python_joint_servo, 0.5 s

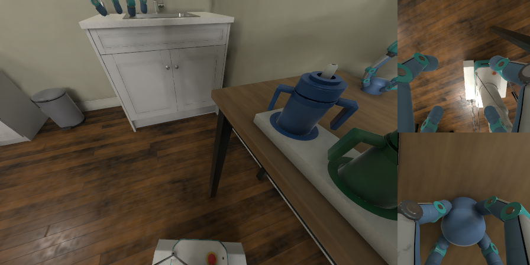R joints 65 62 -70 51 92 -78 -81, 555 -515 825, 1 0 -100, 13 99 0, 41, tips 0 -27 122, 26 0 123, 0 27 122, -27 0 123. L joints 92 41 -73 66 -84 93 -5, 574 190 986, 0 0 -100, 65 -76 0, 77, tips 0 46 122, 45 0 123, 0 -45 123, -45 0 123. Torso joints 407. Base. Camera 159 3 1001, 70 2 -71, 3 -100 0
right.servo_j([1.141, 1.076, -1.214, 0.895, 1.609, -1.354, -1.405])
right.gripper.move(0.041)
right.move_thumb(0.000, -0.027, 0.122)
right.move_index(0.026, 0.000, 0.123)
right.move_middle(0.000, 0.027, 0.122)
right.move_ring(-0.027, 0.000, 0.123)
left.servo_j([1.606, 0.722, -1.282, 1.158, -1.467, 1.630, -0.091])
left.gripper.move(0.077)
left.move_thumb(0.000, 0.046, 0.122)
left.move_index(0.045, 0.000, 0.123)
left.move_middle(0.000, -0.045, 0.123)
left.move_ring(-0.045, 0.000, 0.123)
torso.move(0.407)
base.move(0.000, 0.000, 0.000)

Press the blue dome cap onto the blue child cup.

right.servo_j([1.174, 1.188, -1.210, 1.152, 1.615, -1.406, -1.241])
right.gripper.move(0.025)
right.move_thumb(0.000, -0.003, 0.110)
right.move_index(-0.011, 0.000, 0.101)
right.move_middle(0.000, -0.009, 0.101)
right.move_ring(0.009, 0.000, 0.100)
left.servo_j([1.603, 0.722, -1.282, 1.160, -1.468, 1.628, -0.090])
left.gripper.move(0.078)
left.move_index(0.046, 0.000, 0.123)
left.move_middle(0.000, -0.046, 0.123)
left.move_ring(-0.046, 0.000, 0.123)
torso.move(0.408)
base.move(0.000, 0.000, -0.001)
